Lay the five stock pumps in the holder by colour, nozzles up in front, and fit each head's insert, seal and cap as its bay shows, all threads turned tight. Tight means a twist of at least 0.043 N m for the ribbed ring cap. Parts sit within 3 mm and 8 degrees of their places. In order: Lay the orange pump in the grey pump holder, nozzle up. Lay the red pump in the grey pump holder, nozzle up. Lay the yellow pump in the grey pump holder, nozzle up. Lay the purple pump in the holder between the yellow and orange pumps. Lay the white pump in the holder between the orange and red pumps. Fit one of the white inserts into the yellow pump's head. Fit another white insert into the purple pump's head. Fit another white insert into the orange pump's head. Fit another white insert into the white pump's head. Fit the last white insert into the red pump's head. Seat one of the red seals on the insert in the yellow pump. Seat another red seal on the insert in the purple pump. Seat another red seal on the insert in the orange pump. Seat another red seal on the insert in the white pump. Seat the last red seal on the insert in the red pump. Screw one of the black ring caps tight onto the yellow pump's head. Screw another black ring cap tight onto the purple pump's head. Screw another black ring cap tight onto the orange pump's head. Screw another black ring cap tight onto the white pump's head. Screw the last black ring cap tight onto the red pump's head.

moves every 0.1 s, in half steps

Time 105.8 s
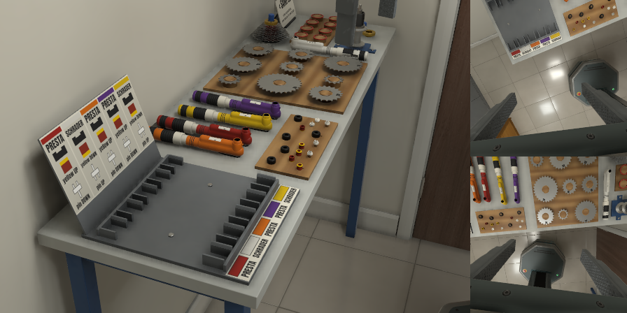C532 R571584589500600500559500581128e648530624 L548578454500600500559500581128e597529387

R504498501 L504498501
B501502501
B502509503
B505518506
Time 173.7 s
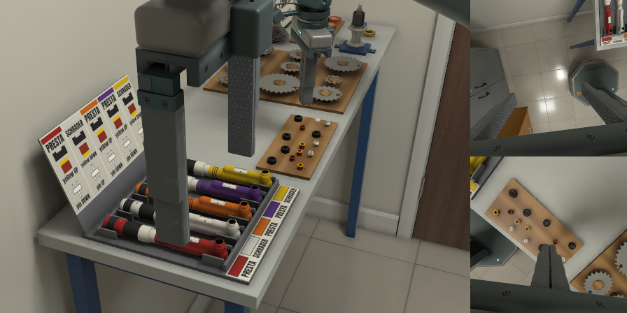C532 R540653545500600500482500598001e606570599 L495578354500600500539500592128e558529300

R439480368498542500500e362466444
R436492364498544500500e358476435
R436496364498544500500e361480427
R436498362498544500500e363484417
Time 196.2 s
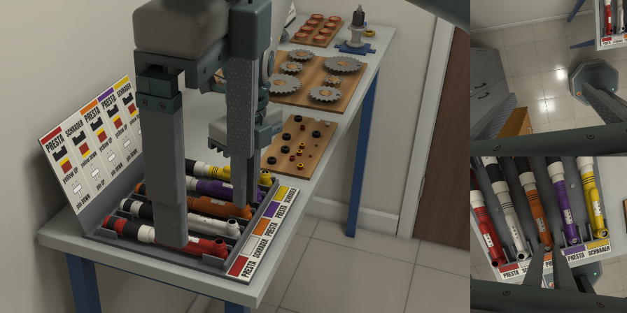C532 R506663467500600500573500568015e538567541 L495578354500600500539500592128e558529300

R502492500
R504480503
R506472509
R512472521500498500500
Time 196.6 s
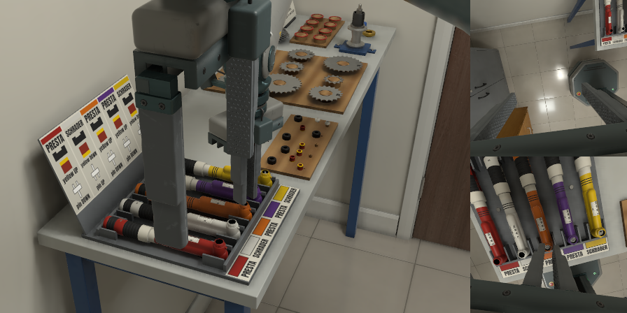C532 R507660467500600500573500568015e538565541 L495578354500600500539500592128e558529300

R516480532500496500500
R519486538
R523492549500494500500e525488541
R531494565500492500500
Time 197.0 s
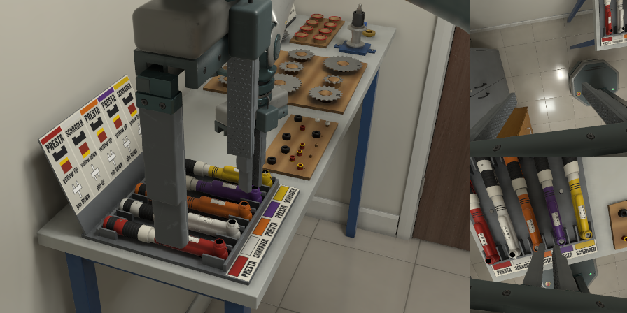C532 R509658474500600500571500570015e542563546 L495578354500600500539500592128e558529300

R541496585500488500500
R551498607500486500500
R558498623500484500500
R563500632500484500500e589498608
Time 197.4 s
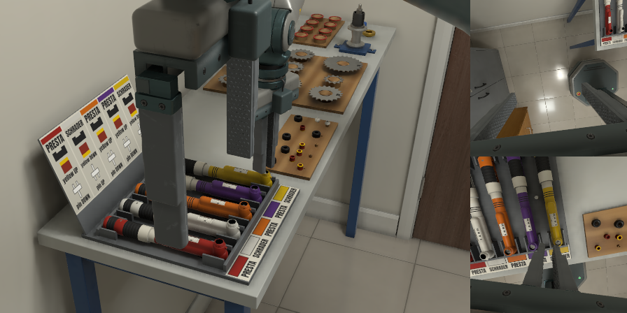C532 R517658490499600500566501575015e551562560 L495578354500600500539500592128e558529300

R564498634500482500500e598498606
R564498634500482500500e607500604
R564498634500482498500e612506598
R564498634500482498500e619508594
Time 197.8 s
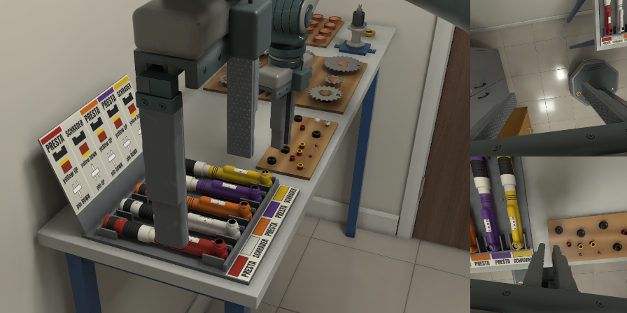C532 R526658511499600499558501581015e567562577 L495578354500600500539500592128e558529300

R566500637502484498500e624510586
R566500637502484500500e633512582
R564500636502482500500e637516575
R564498636500482500500e640516565
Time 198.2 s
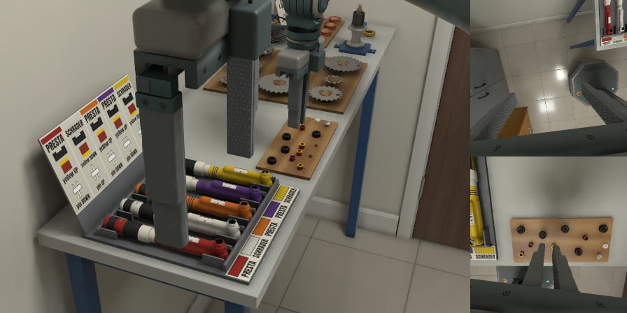C532 R536658533499600499550501586015e588564591 L495578354500600500539500592128e558529300

R563500632500482500500
R563500630500484498500
R557506621502484498500
R551516607502486498500
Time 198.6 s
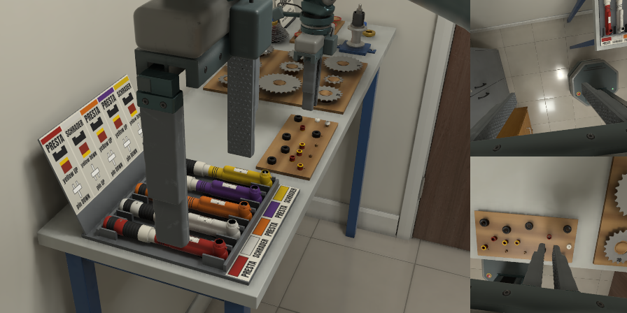C532 R544658551500600499543501590015e610568600 L495578354500600500539500592128e558529300

R541530585502490500500e578528519
R530542557502494500500e545524510
R518542532502496500500
hold
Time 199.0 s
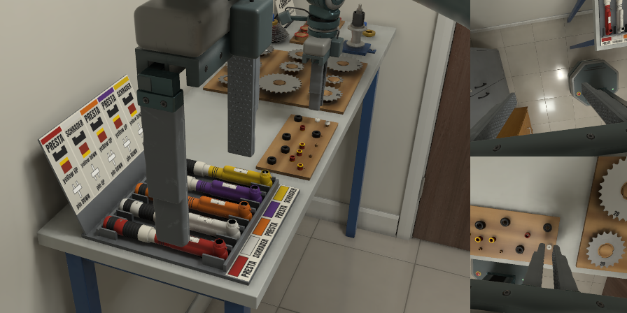C532 R550665562500600500539500592015e620572602 L495578354500600500539500592128e558529300

hold
hold
R502500500
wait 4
R500498498
hold
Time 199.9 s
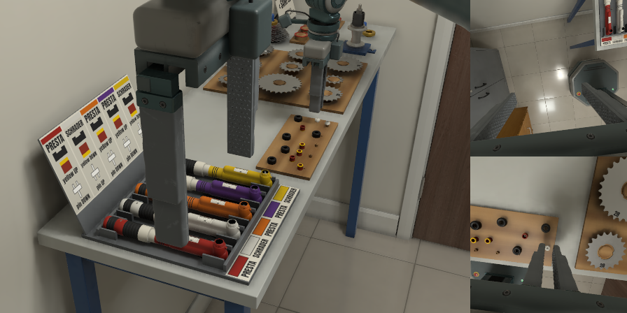C532 R550666563500600500538500592015e621573602 L495578354500600500539500592128e558529300

hold
hold
R500510498500500500493
R500522498
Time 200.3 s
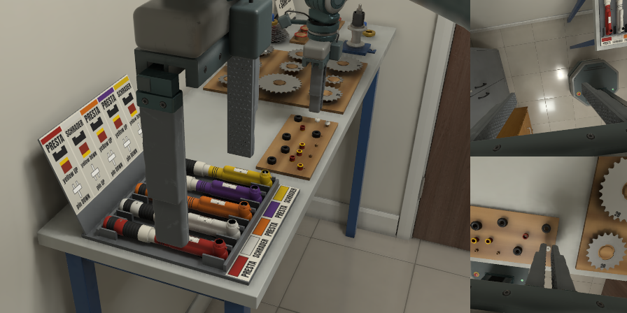C532 R550666562500600500538500592010e620573602 L495578354500600500539500592128e558529300

R500528498
R500528498
R502522500
R502518500
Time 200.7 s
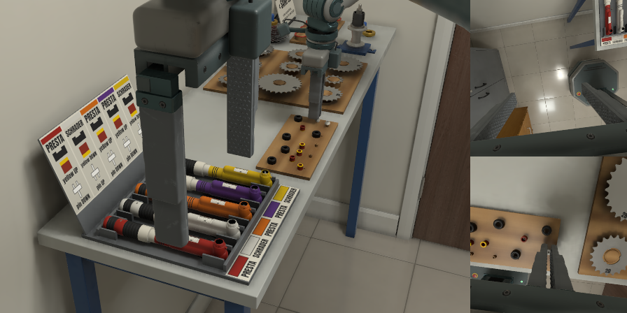C532 R549671562500600500538500592007e619575602 L495578354500600500539500592128e558529300

hold
hold
hold
R502500498500500500497
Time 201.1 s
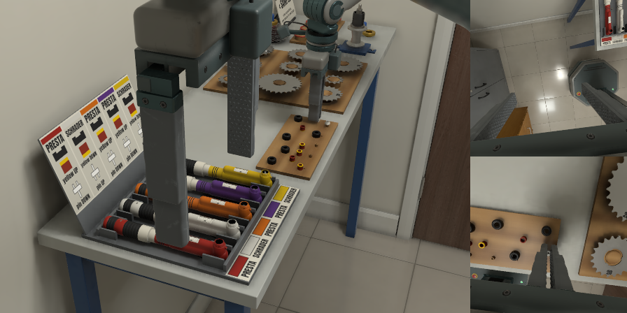C532 R549672562500600500538500592007e619575602 L495578354500600500539500592128e558529300

hold
hold
R502500500500500500497
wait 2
R502498500
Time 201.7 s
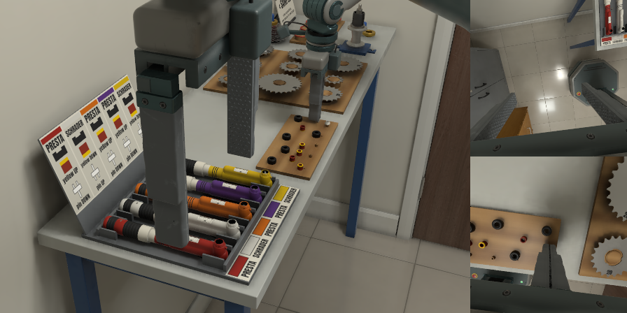C532 R549672562500600500538500592001e618575602 L495578354500600500539500592128e558529300

R502486500
R502468498
R499438494
R495412485e505460497
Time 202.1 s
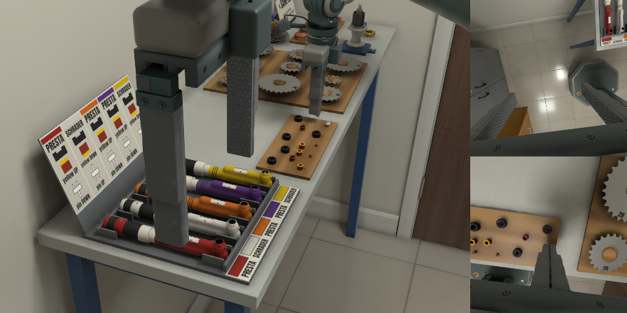C532 R549667562500600500538500592001e619574602 L495578355500600500539500592128e558529300

R483402458e476448489
R469406427e441442481
R453430395e404444472
R444456376e375454460
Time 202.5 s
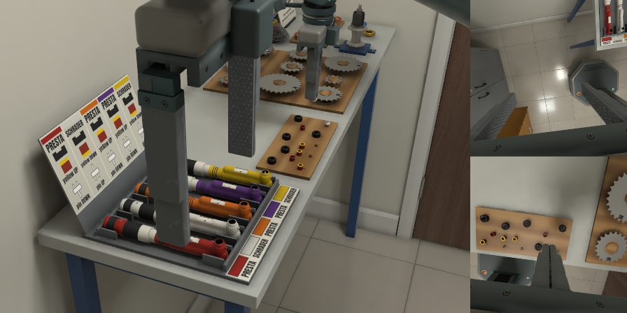C532 R544653550500600500538500592001e613566600 L496578354500600500539500592128e558529300

R440480365e361462451
R439492360e353470440
R439498360e354476432
R437498358e358482424
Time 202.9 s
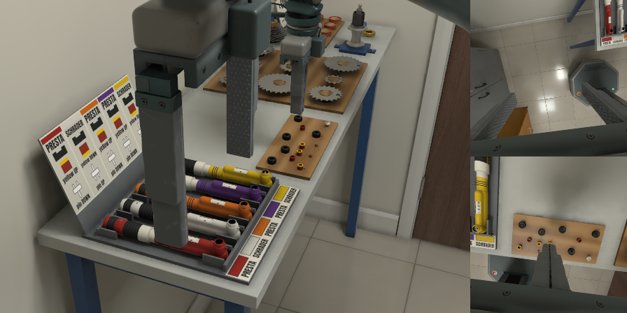C532 R534652529500600501538499592001e590560591 L495578354500600500539500592128e558529300

R437498360e361488415
R437498358498500502500e369488408
R437500358e374492401
R439500360e382494394
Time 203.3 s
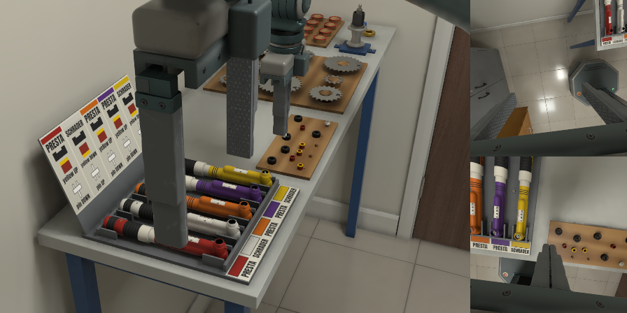C532 R523652507500600500538499592001e569557577 L495578354500600500539500592128e558529300

R437498360e389498389
R439498360e396502385
R439498360e403506380
R439498360e411512379
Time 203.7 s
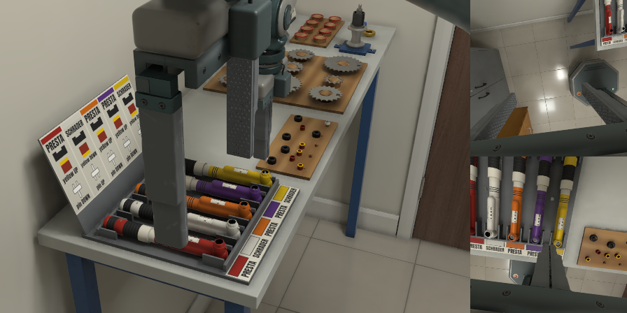C532 R513652485501600500538499592001e551557559 L495578354500600500539500592128e558529300

R438498362e419512377
R442498367e428516376
R447502382e441514389
R456508398
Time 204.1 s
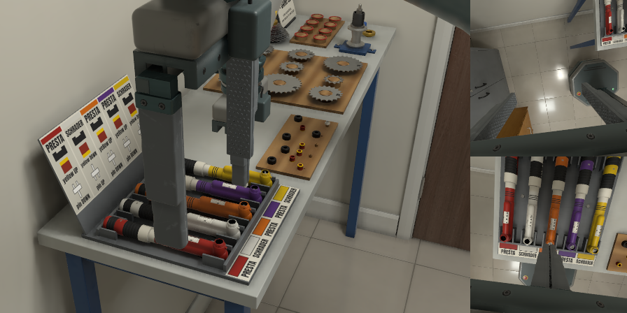C532 R503652464501600500538499592001e539559539 L495578354500600500539500592128e558529300

R466516422
R476524443
R486520467
hold
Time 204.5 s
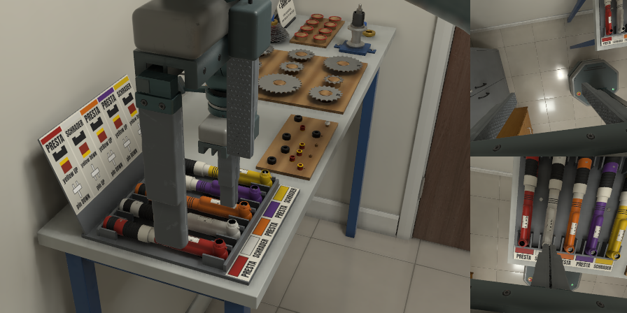C532 R499655455500600500538500592001e534562529 L495578354500600500539500592128e558529300

R499504494
hold
hold
hold
R502514500
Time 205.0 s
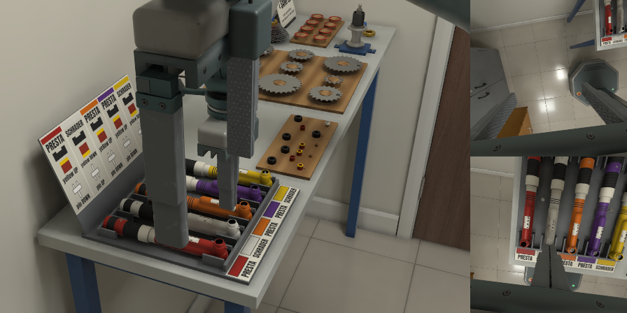C532 R499656454500600500538500592001e534563528 L495578354500600500539500592128e558529300

R502530500
R502536500
R502532500500502500500
R504524503500516500500
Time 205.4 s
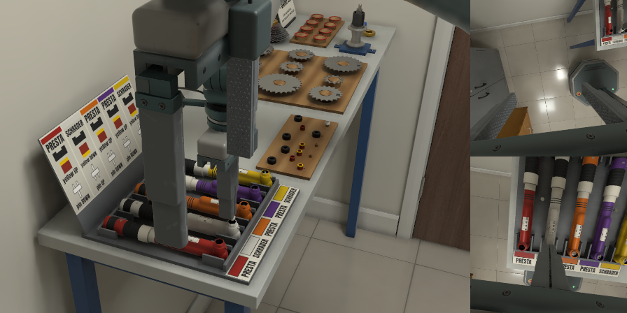C532 R499661454500600500539500592001e533566528 L495578354500600500539500592128e558529300

R504516503500532500500
R503508505500544500500
R506504503500550502500
R506504503500552502500e501492496
